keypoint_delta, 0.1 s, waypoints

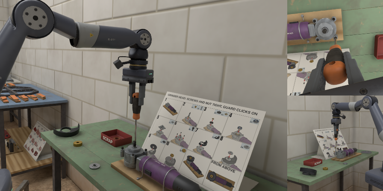R -17 162 790, 1 100 0, -80 1 60, 31. Camera 411, 1 17 98, 100 -6 0

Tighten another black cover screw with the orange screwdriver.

R498503502463500511537499489
